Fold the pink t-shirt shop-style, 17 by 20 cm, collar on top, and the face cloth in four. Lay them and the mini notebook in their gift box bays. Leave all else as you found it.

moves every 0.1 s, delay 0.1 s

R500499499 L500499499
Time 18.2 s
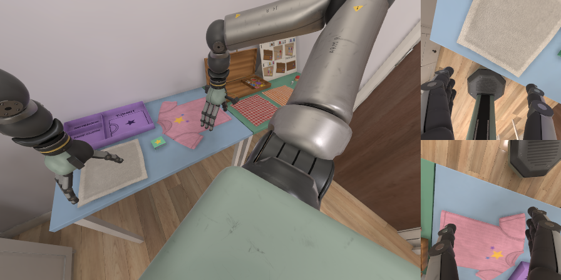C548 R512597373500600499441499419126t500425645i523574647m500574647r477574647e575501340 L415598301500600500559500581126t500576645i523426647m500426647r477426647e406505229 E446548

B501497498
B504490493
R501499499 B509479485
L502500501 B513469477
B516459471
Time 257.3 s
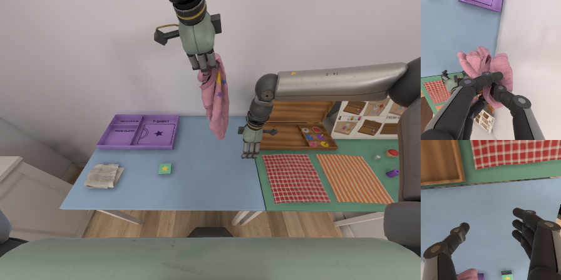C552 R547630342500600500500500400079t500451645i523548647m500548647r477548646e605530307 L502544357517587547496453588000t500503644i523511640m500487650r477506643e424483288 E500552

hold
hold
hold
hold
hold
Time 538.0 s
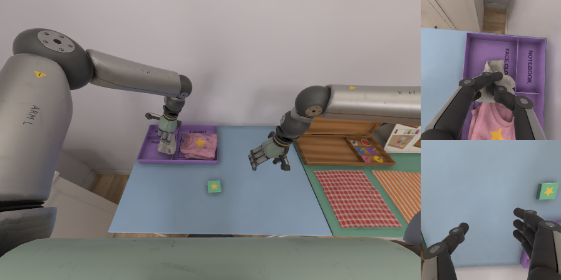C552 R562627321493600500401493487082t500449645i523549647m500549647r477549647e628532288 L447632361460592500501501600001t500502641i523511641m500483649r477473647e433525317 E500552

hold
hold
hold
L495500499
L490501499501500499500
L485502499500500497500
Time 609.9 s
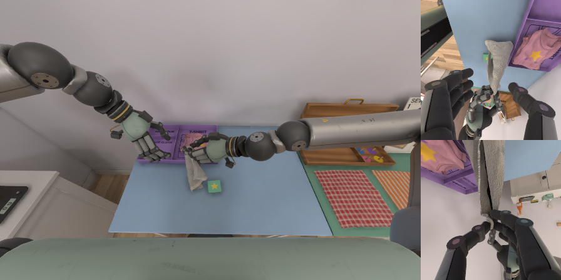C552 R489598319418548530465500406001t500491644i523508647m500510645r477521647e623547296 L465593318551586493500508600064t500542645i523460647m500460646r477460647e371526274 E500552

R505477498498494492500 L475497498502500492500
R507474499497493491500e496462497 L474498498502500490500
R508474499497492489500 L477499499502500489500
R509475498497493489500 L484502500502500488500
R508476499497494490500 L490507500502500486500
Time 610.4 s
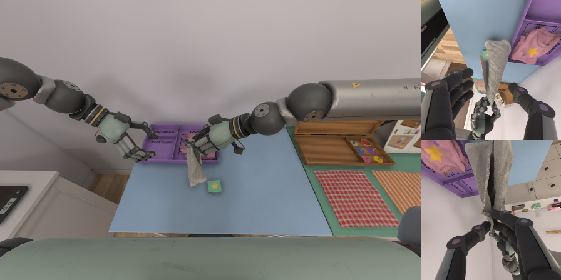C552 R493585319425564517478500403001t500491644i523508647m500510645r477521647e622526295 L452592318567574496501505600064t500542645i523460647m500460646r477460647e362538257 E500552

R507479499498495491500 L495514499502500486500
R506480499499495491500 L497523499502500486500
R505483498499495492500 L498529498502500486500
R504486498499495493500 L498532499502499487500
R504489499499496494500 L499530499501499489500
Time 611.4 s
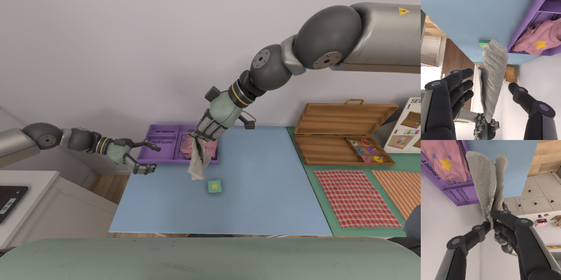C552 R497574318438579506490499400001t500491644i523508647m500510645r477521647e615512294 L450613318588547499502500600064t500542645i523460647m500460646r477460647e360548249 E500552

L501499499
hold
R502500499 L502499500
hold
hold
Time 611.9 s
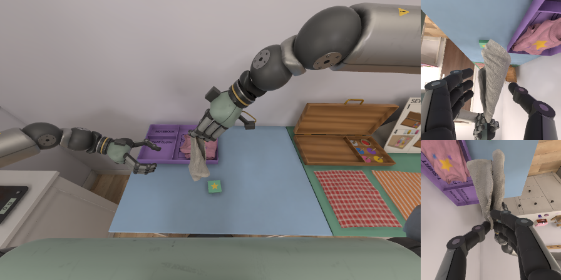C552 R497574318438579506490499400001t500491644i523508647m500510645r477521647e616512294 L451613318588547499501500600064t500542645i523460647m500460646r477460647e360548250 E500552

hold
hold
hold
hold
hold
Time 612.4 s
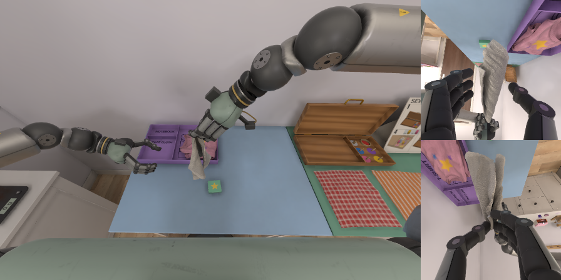C552 R497574318438579506490499401001t500491644i523508647m500510645r477521647e616512294 L451612318588547499501500600064t500542645i523460647m500460646r477460647e360548250 E500552

R501499499
hold
hold
hold
hold
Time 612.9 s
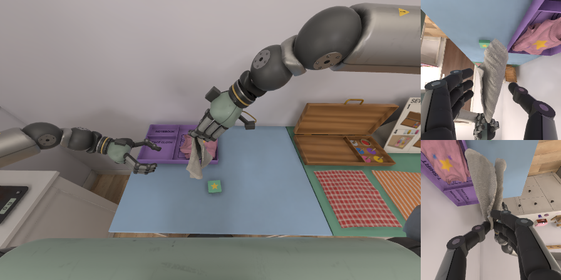C552 R497574318438579506490499401001t500491644i523508647m500510645r477521647e616512294 L451612318588547499501500600064t500542645i523460647m500460646r477460647e360548250 E500552

hold
hold
hold
hold
hold
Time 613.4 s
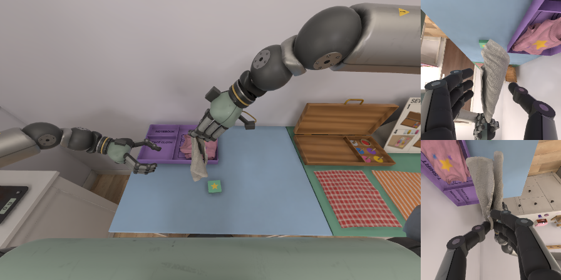C552 R497574318438579506490499400001t500491644i523508647m500510645r477521647e616512294 L451612318588547499501500600064t500542645i523460647m500460646r477460647e360548250 E500552

hold
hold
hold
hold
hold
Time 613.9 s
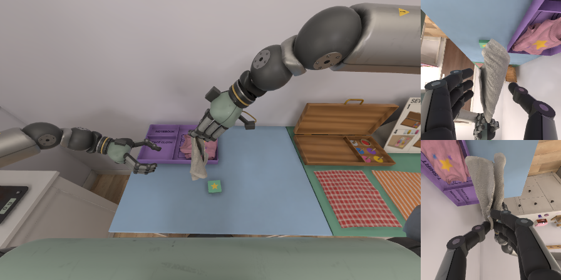C552 R497574318438579506490499400001t500491644i523508647m500510645r477521647e616512294 L451612318588547499501500600064t500542645i523460647m500460646r477460647e360548250 E500552

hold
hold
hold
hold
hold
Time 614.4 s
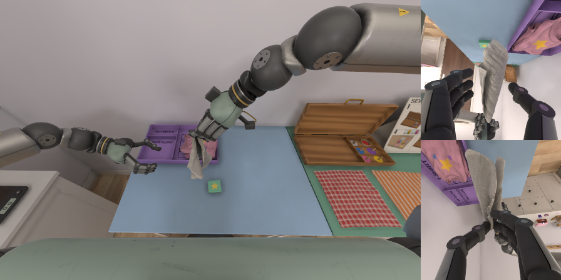C552 R497574318438579506490499401001t500491644i523508647m500510645r477521647e616512294 L451612318588547499501500600064t500542645i523460647m500460646r477460647e360548250 E500552

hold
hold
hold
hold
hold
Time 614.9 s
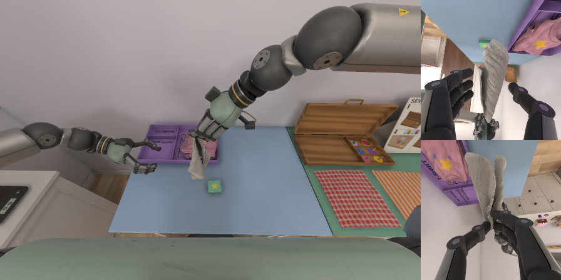C552 R497574318438579506490499401001t500491644i523508647m500510645r477521647e616512294 L451612318588547499501500600064t500542645i523460647m500460646r477460647e360548250 E500552

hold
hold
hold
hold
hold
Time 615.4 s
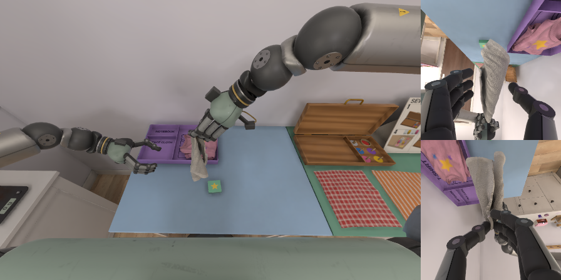C552 R497574318438579506490499401001t500491644i523508647m500510645r477521647e616512294 L451612318588547499501500600064t500542645i523460647m500460646r477460647e360548250 E500552

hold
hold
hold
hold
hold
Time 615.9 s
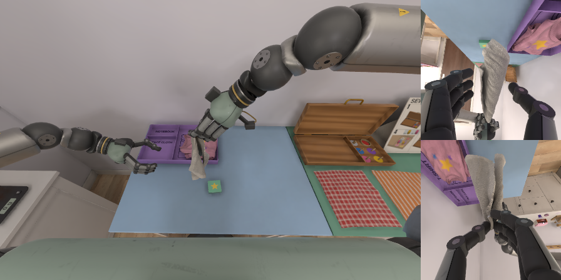C552 R497574318438579506490499401001t500491644i523508647m500510645r477521647e616512294 L451612318588547499501500600064t500542645i523460647m500460646r477460647e360548250 E500552

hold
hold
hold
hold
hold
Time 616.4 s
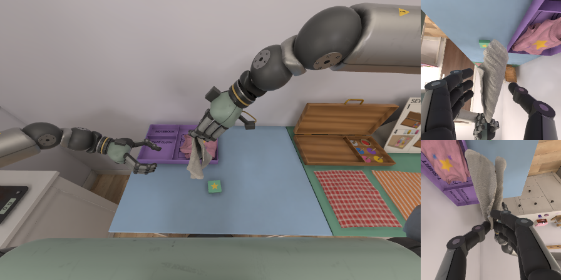C552 R497574318438579506490499401001t500491644i523508647m500510645r477521647e616512294 L451612318588547499501500600064t500542645i523460647m500460646r477460647e360548250 E500552

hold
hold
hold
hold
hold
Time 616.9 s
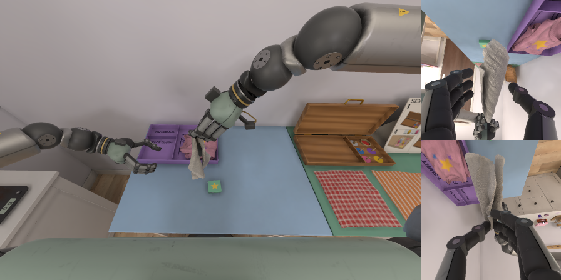C552 R497574318438579506490499401001t500491644i523508647m500510645r477521647e616512294 L451612318588547499501500600064t500542645i523460647m500460646r477460647e360548250 E500552

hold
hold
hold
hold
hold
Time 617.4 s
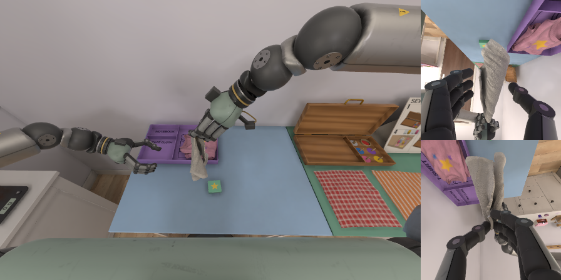C552 R497574318438579506490499401001t500491644i523508647m500510645r477521647e616512294 L451612318588547499501500600064t500542645i523460647m500460646r477460647e360548250 E500552

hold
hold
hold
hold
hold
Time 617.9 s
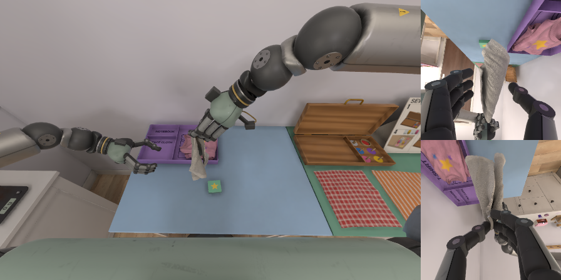C552 R497574318438579506490499401001t500491644i523508647m500510645r477521647e616512294 L451612318588547499501500600064t500542645i523460647m500460646r477460647e360548250 E500552

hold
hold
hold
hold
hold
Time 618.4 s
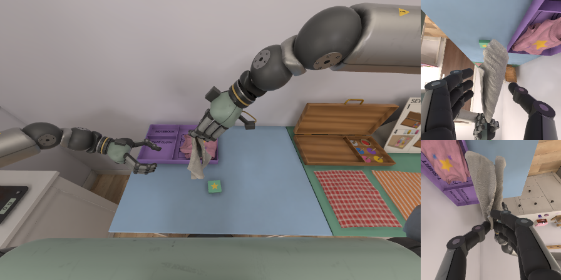C552 R497574318438579506490499401001t500491644i523508647m500510645r477521647e616512294 L451612318588547499501500600064t500542645i523460647m500460646r477460647e360548250 E500552

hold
L503500500500502499500t500499500i500501500m500501500r500501500
L505502501500504499500t500495500i500505500m500505500r500505500
L507503501500506498500t500492500i500508500m500508500r500508500
L509503501499507498500t500489500i500511500m500511500r500511500e505493524
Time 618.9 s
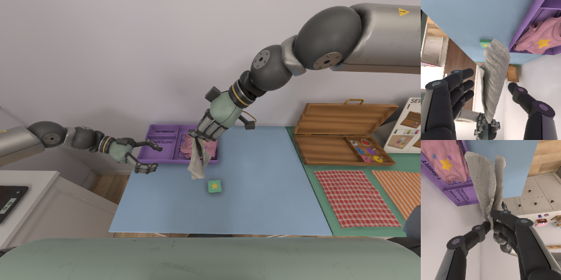C552 R497574318438579506490499401001t500491644i523508647m500510645r477521647e616512294 L452613319589545494507500600058t500539645i523464647m500463646r477463647e361548254 E500552

L511504502499509497500t500488500i500512500m500512500r500512500e508494530
L512503502500510497500t500488500i500512500m500512500r500512500
L513504500499510497500t500488500i500512500m500512500r500512500
L513503501499510497500t500496499i500502499m500502499r500502499
L513504500500510497500t500488496i500506498m500506498r500507498
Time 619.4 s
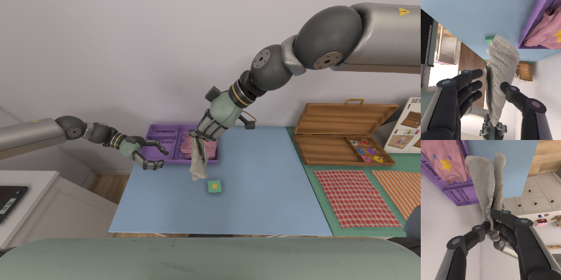C552 R497574318438579506490499401001t500491644i523508647m500510645r477521647e615512294 L458616319589540477525501597028t500524645i523479647m500479646r477479647e366546269 E500552

L513504500500510497500t500498500i500502500m500502500r500503500
L514503500499510497500t500499500i500500501m500499500r500500501
L514502500499510497500t500492498i500504499m500503499r500504499
L514502499500509498500t500501501i500500501m500500501r500501500
L514502498500506499500t500499500i500501500m500500501
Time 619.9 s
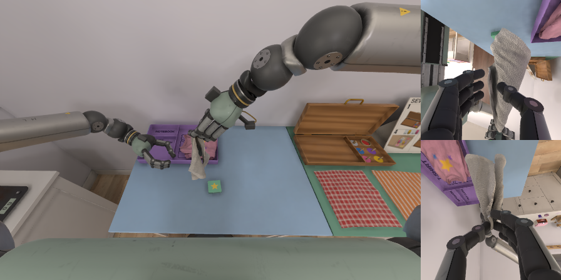C552 R497574318438579506490499401001t500491644i523508647m500510645r477521647e615512294 L465618319585535460542500591019t500518643i523482646m500481645r477482646e374546283 E500552

L515501496500503499500t500494498i500504499m500503500r500505499
L515501493t500501501i500501500m500501500r500500501
L514501491t500499500i500501500r500501500
L512500491t500504502i500499501m500500501r500498501
L510500492
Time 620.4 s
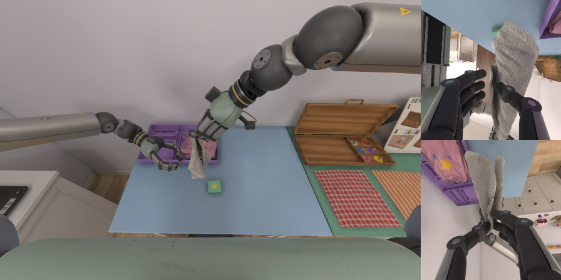C552 R497574318438579506490499400001t500491644i523508647m500510645r477521647e615512294 L472618316584534458545500589018t500518644i523483646m500481646r477483646e376548286 E500552

L508500494t500502501
Lr500499500
hold
hold
hold
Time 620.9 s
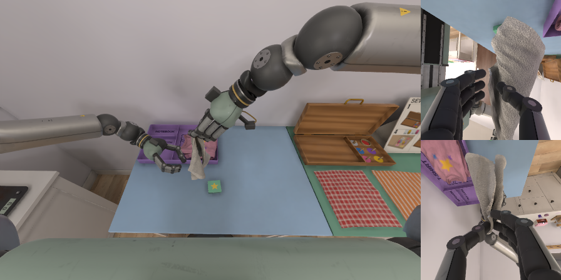C552 R497574318438579506490499401001t500491644i523508647m500510645r477521647e615512294 L474619315584534458545500589020t500519645i523482647m500482647r477482647e376548286 E500552

hold
hold
hold
hold
L502500497
L504500496
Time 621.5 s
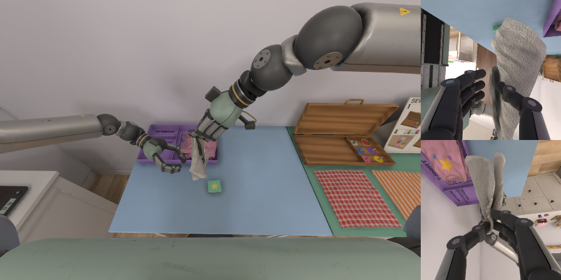C552 R497574318438579506490499401001t500491644i523508647m500510645r477521647e615512294 L474619315584534458545500589020t500519645i523482647m500482647r477482647e376548286 E500552

L506500495
L508499494
L510499492
L510500492
L510500492
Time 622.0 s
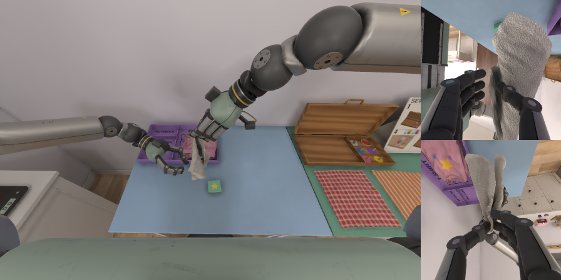C552 R497574318438579506490499401001t500491644i523508647m500510645r477521647e615512294 L478619312584534458545500589020t500519645i523482647m500482647r477482647e376549286 E500552

L511500492e503499504
Re498496499 L511500492
L510500492
L509500493
L508500494
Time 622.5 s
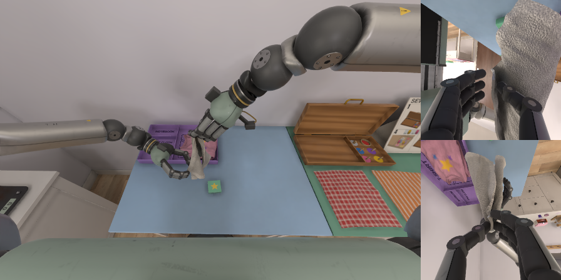C552 R497574318438579506490499401001t500491644i523508647m500510645r477521647e615511293 L483619308584534458545500589020t500519645i523482647m500482647r477482647e377550287 E500552

L507500495
L506500496
L503499497
L501499498
hold
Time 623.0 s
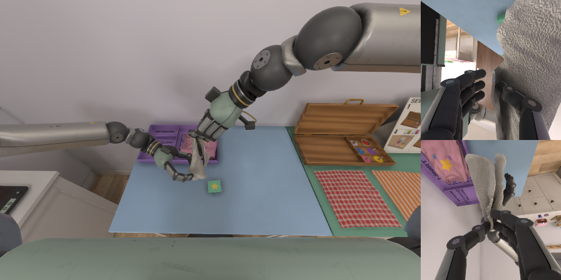C552 R497574318438579506490499401001t500491644i523508647m500510645r477521647e615511293 L486620307584534458545500589020t500519645i523482647m500482647r477482647e377550287 E500552

hold
hold
hold
hold
hold
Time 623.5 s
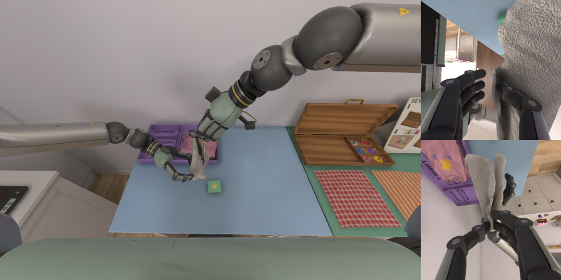C552 R497574318438579506490499401001t500491644i523508647m500510645r477521647e615511293 L486620307584534458545500589020t500519645i523482647m500482647r477482647e377550287 E500552

hold
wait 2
Lt500491500i500507501m500509500r500506500
Lt500483497m500514495
Li500508500m500514495r500506500
Li500506499m500513494
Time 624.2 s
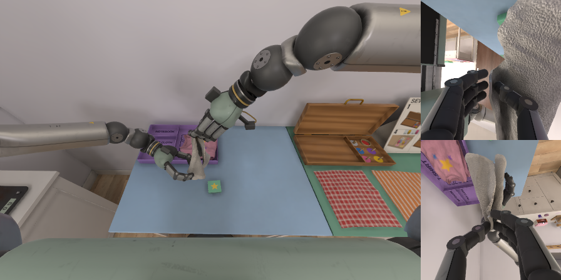C552 R497574318438579506490499401001t500491644i523508647m500510645r477521647e615511293 L486620307584534458545500589003t500511644i523487648m500490645r477487647e377550287 E500552

hold
hold
Lt500494497
hold
hold
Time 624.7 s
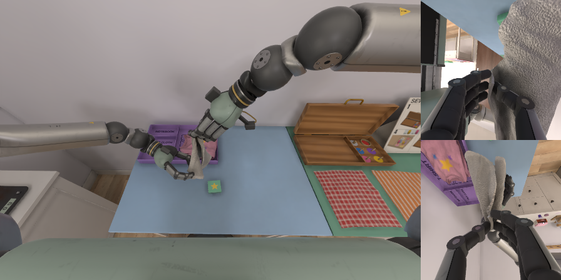C552 R497574318438579506490499401001t500491644i523508647m500510645r477521647e615511293 L486620307584534458545500589001t500509644i523492647m500490645r477489647e377550287 E500552

hold
hold
hold
hold
hold
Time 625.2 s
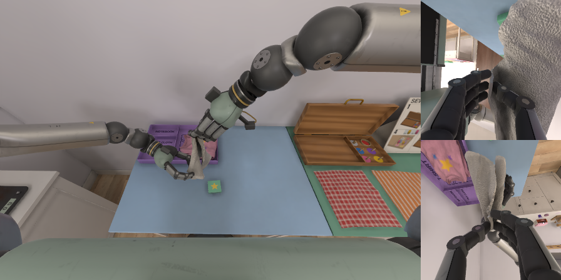C552 R497574318438579506490499401001t500491644i523508647m500510645r477521647e615511293 L486620307584534458545500589001t500509644i523492647m500490645r477489647e377550287 E500552

hold
hold
hold
hold
R500499498500500499500 L496498499501500502500
R499498498500500498500 L492495498501499504500
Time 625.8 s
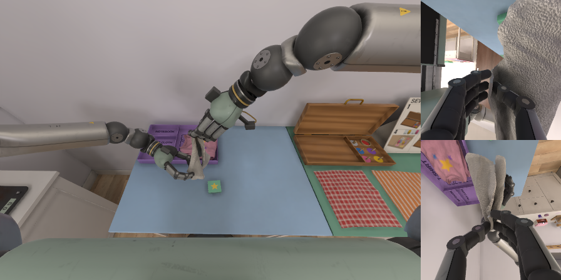C552 R497574318439579506490499401001t500491644i523508647m500510645r477521647e615511293 L485619307584535458545500589001t500509644i523492647m500490645r477489647e377550287 E500552

R498497497501499497500 L487493498501498505500
R498497496500499497500 L483492497501497506500
R497497496500499497500 L480490498502497508500
R496497496500499496500 L479489498503497509500
R496498496500500496500 L479489498502496509500
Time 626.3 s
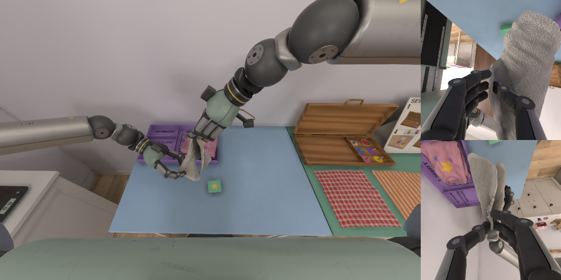C552 R496573317444582505492500400001t500491644i523508647m500510645r477521647e610507295 L476615306581547464540502592001t500509644i523492647m500490645r477489647e371544278 E500552

R496498495500500496500 L479489497502496509500
R496498495500499496500 L480488497502497509500
R496499495500499496500 L480487497502497510500
R496499495500499496500 L479487498502497510500
R495500494500499496500 L480486497502497509500
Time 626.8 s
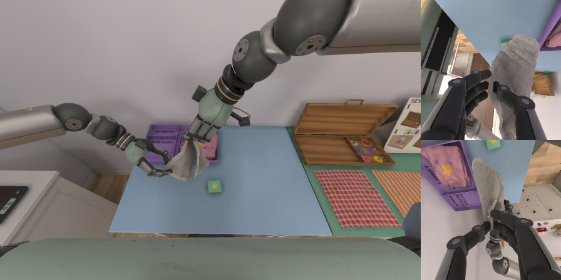C552 R493572315450587504493500400001t500491644i523508647m500510645r477521647e604503296 L464609306574561471532505595001t500509644i523492647m500490645r477489647e365540267 E500552

R494500494500499496500 L480486497502496509500
R494500494500499496500 L480486497502496509500
R495500494500499496500 L481487497502497509500
R495501494500500496500 L482487497502497510500
R495502494499500496500 L483487498502496510500
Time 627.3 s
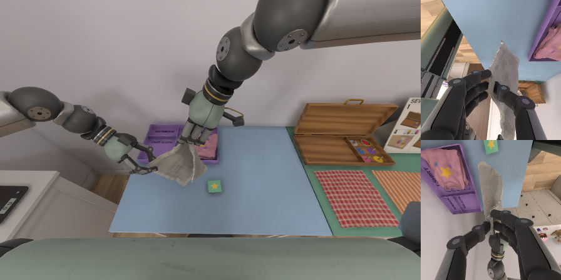C552 R490573312457590503494501400001t500491644i523508647m500510645r477521647e596499298 L453603305564574479524506597001t500509644i523492647m500490645r477489647e363538258 E500552

R495503494499499496500 L484488498502496509500
R495504493500499496500 L484489497502497509500
R495506493500499496500 L485489497502497510500
R495508493500499496500 L486489497502496510500
R495510493500499496500 L487490498503496509500
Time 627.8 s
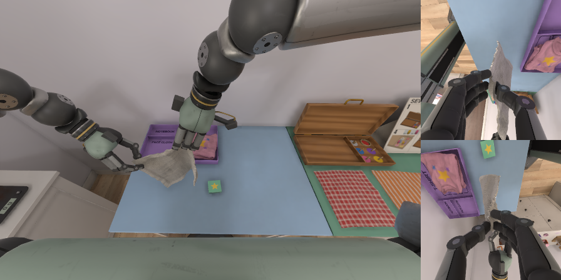C552 R487576309464593502496500400001t500491644i523508647m500510645r477521647e588496300 L443597304552585487516506599001t500509644i523492647m500490645r477489647e362537254 E500552

R495511494500499496500 L488492498503497509500
R495511494500499496500 L490493498502497510500
R495512494500499496500 L491494499502496510500
R495513494500499496500 L492495499502496509500e503490503
R495515495500500496500 L492495499502496509500e503488503
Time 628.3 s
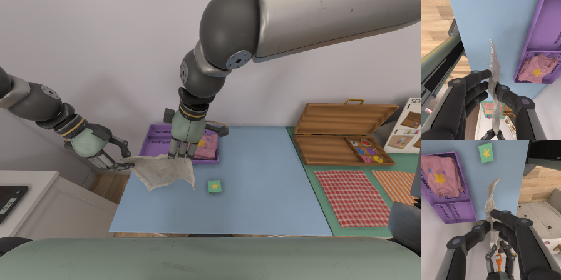C552 R483583307472596501498500400001t500491644i523508647m500510645r477521647e578496302 L437594304537593494508503600001t500509644i523492647m500490645r477489647e362534253 E500552

R495516495500500496500 L493495499502496510500
R496516495500499496500 L494497499502497509500
R497515496500499497500e483501502 L496498499502497508500
R497512496500499498500e486501502 L497498499501497506500e503489503
R498508497500500498500 L499498499501498504500
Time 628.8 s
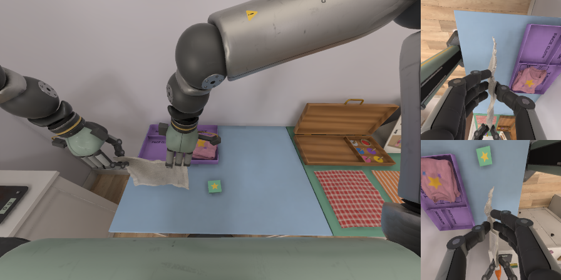C552 R481592305478598500499500400001t500491644i523508647m500510645r477521647e569497304 L433593304523597499502501600001t500509644i523492647m500490645r477489647e364528255 E500552

R500504497 L500498499501499503500
hold
R501500499
hold
hold
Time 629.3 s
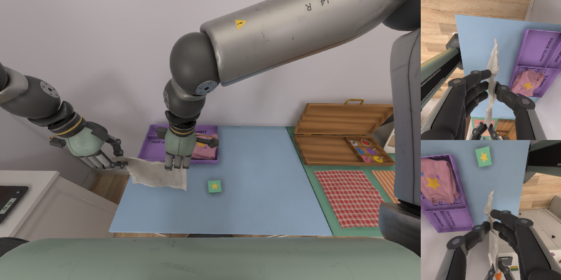C552 R481593305479598500498500400001t500491644i523508647m500510645r477521647e568497305 L433593305521598500501500600001t500509644i523492647m500490645r477489647e364527256 E500552

hold
hold
L502499499
hold
hold
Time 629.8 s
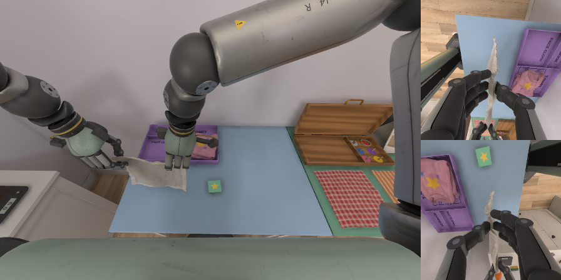C552 R481593305479598500498500400001t500491644i523508647m500510645r477521647e568497305 L433593305521598500501500600001t500509644i523492647m500490645r477489647e364527256 E500552

hold
hold
hold
hold
hold
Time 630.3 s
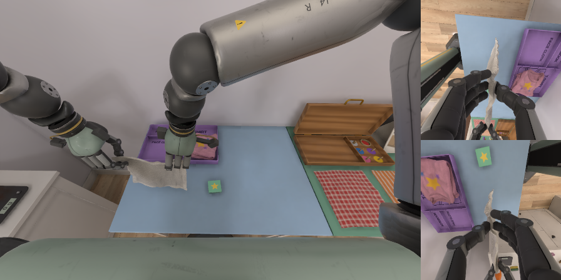C552 R481593305479598500498500400001t500491644i523508647m500510645r477521647e568497305 L433593305521598500501500600001t500509644i523492647m500490645r477489647e364527256 E500552

hold
hold
hold
hold
hold
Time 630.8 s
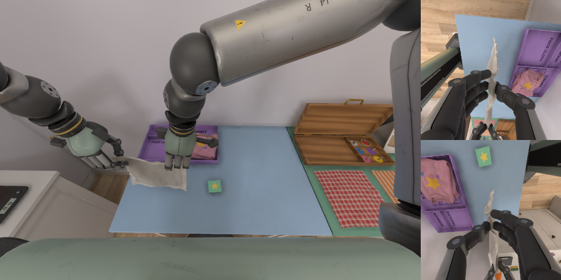C552 R481593305479598500498500400001t500491644i523508647m500510645r477521647e568497305 L433593305521598500501500600001t500509644i523492647m500490645r477489647e364527256 E500552

hold
R501499496499499500500 L501500495499500500500
R502499492497499499500 L501501492497500501500e501495500
R502498489496500499500 L501501489496501501500e502493500
R501498487495500499500 L501501487495501502500e501493501
R501498484494499498500 L500503484494501502500e502493501
R501498482494499498500 L500504483494500502500e502493500
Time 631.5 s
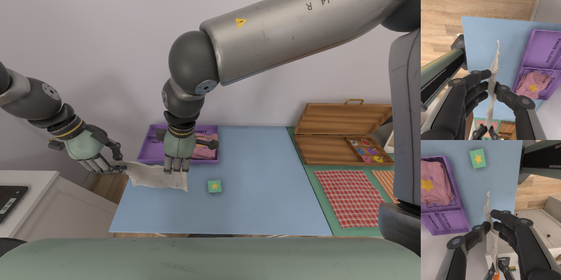C552 R481593300481598493499493400000t500491644i523508647m500510645r477521647e567498305 L433594300519598493502507600001t500509644i523492647m500490645r477489647e365524256 E500552

R501498482494499498500 L500503482493500502500e502494502
R502499483493499498500 L500503483493501502500e503494504
R502499484493499499500 L501503484494501502500e503494503
R502499486494499499500 L501502486495501502500e503494503
R501498488496500499500 L501501488495500502500e501496503
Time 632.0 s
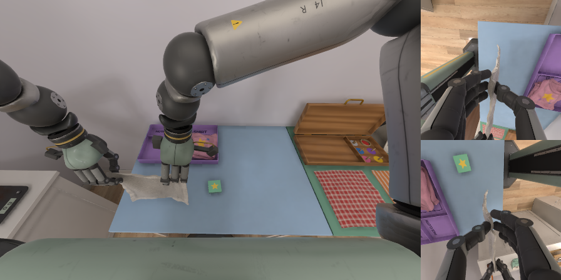C552 R481592291484597481501481402000t500492644i523508647m500510645r477521647e566500307 L432596291515597481503518598001t500509644i523492647m500490645r477489647e366521257 E500552

R501499491497500499500 L500501491497500501500e502497502
R501499494 L501501494e501500501
hold
L501499499499500500500
hold
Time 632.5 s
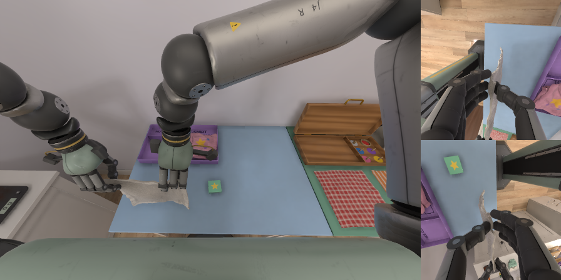C552 R481592288486596478500477403000t500492644i523508647m500510645r477521647e566500307 L432597288514596478503522597001t500509644i523492647m500490645r477489647e366521257 E500552

L501499499
hold
R501500499
hold
hold
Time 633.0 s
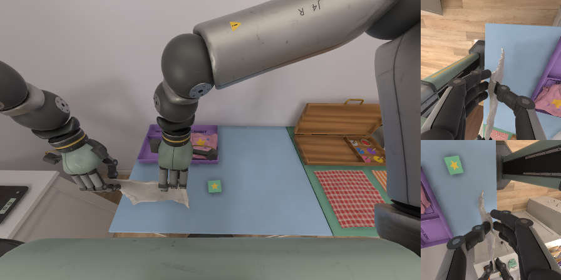C552 R481592288486596478500477403000t500492644i523508647m500510645r477521647e566500307 L432597288514596477503523597001t500509644i523492647m500490645r477489647e366521257 E500552

hold
hold
hold
hold
hold
